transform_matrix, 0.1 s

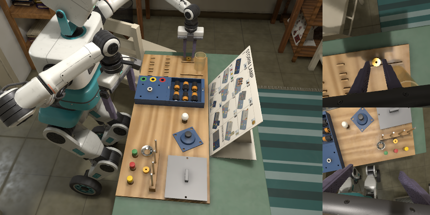R 334 -245 296, 6 4 -100, -25 -97 -5, 128. L 507 344 51, 0 0 -100, 100 9 0, 34. Base. Camera 604 -866 1049, -13 63 -77, 98 19 -2
right matrix: 0.967 -0.249 0.060 0.334 -0.252 -0.967 0.038 -0.245 0.048 -0.052 -0.997 0.296; gripper: 0.128
left matrix: -0.095 0.995 -0.003 0.507 0.995 0.095 0.004 0.344 0.004 -0.002 -1.000 0.051; gripper: 0.034
base: 0.000 0.000 0.000

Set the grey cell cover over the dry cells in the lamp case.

right matrix: 0.917 -0.388 0.094 0.341 -0.394 -0.917 0.062 -0.275 0.062 -0.094 -0.994 0.301
